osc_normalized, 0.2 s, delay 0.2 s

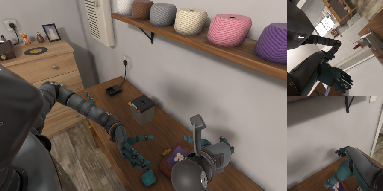R 490 -91 295, 53 58 -63, 73 -68 -1, 96, tips 15 -12 123, 21 106 124, 4 106 125, -13 107 122, -28 104 102. L 349 15 233, 68 -73 3, 73 68 -7, 96, tips 15 12 123, 21 -106 124, 4 -106 125, -13 -107 122, -28 -104 102. Camera 175 -159 687, 49 59 -64, 78 -62 2

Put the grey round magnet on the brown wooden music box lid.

[0.000, 0.000, 0.000, 0.000, 0.000, 0.000, -1.00, 0.000, 0.000, 0.000, 0.000, 0.000, 0.000, 0.000, 0.000, 0.000, 0.000, 0.000, 0.000, 0.000, 0.000, 0.000, 0.011, 0.055, -0.044, -0.182, 0.296, 0.161, -1.00, 0.000, 0.000, 0.000, 0.000, 0.000, 0.000, 0.000, 0.000, 0.000, 0.000, 0.000, 0.000, 0.000, 0.000, 0.000]
